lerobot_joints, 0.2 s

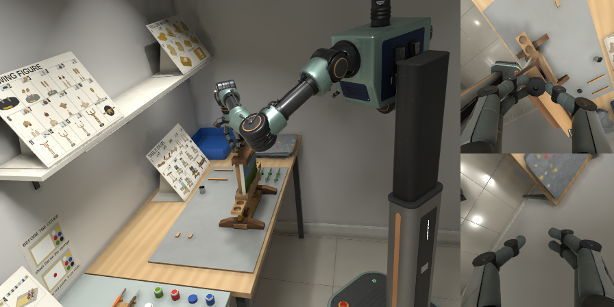R joints 17 6 114 -2 -106 8, 553 -289 361, 43 -13 -89, 88 -14 45, 36, tips 0 -27 146, 12 26 146, -12 26 146. L joints 4 62 114 66 -105 -155, 409 433 366, 0 0 -100, 100 5 0, 23, tips 0 20 145, 12 -21 146, -12 -20 146. Torso joints 931. Base. Camera -786 1166 992, 78 -46 -42, -56 -81 -15
{"right_j1.pos": 17.3, "right_j2.pos": 5.5, "right_j3.pos": 114.3, "right_j4.pos": -2.3, "right_j5.pos": -105.8, "right_j6.pos": 8.1, "right_grip.pos": 29, "right_thumb_x.pos": 0.0, "right_thumb_y.pos": -27.5, "right_thumb_z.pos": 145.8, "right_index_x.pos": 11.5, "right_index_y.pos": 25.9, "right_index_z.pos": 146.4, "right_middle_x.pos": -11.5, "right_middle_y.pos": 25.9, "right_middle_z.pos": 146.2, "left_j1.pos": 4.2, "left_j2.pos": 62.1, "left_j3.pos": 114.0, "left_j4.pos": 65.7, "left_j5.pos": -104.9, "left_j6.pos": -155.3, "left_grip.pos": 19, "left_thumb_x.pos": 0.0, "left_thumb_y.pos": 20.2, "left_thumb_z.pos": 145.2, "left_index_x.pos": 11.5, "left_index_y.pos": -20.6, "left_index_z.pos": 146.2, "left_middle_x.pos": -11.5, "left_middle_y.pos": -19.9, "left_middle_z.pos": 146.1, "t1.pos": 930.8, "forward.pos": 0.0, "left.pos": 0.0, "turn_left.pos": 0.0}

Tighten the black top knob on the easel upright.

{"right_j1.pos": 17.3, "right_j2.pos": 5.5, "right_j3.pos": 114.3, "right_j4.pos": -2.4, "right_j5.pos": -105.8, "right_j6.pos": 8.1, "right_grip.pos": 29, "right_thumb_x.pos": 0.0, "right_thumb_y.pos": -27.4, "right_thumb_z.pos": 145.8, "right_index_x.pos": 11.5, "right_index_y.pos": 26.2, "right_index_z.pos": 146.1, "right_middle_x.pos": -11.5, "right_middle_y.pos": 26.4, "right_middle_z.pos": 146.1, "left_j1.pos": 4.2, "left_j2.pos": 62.0, "left_j3.pos": 114.0, "left_j4.pos": 65.6, "left_j5.pos": -105.1, "left_j6.pos": -166.6, "left_grip.pos": 7, "left_thumb_x.pos": 0.0, "left_thumb_y.pos": 19.7, "left_thumb_z.pos": 144.7, "left_index_x.pos": 11.5, "left_index_y.pos": -20.1, "left_index_z.pos": 145.7, "left_middle_x.pos": -11.5, "left_middle_y.pos": -19.9, "left_middle_z.pos": 145.5, "t1.pos": 930.8, "forward.pos": 0.0, "left.pos": 0.1, "turn_left.pos": 0.0}
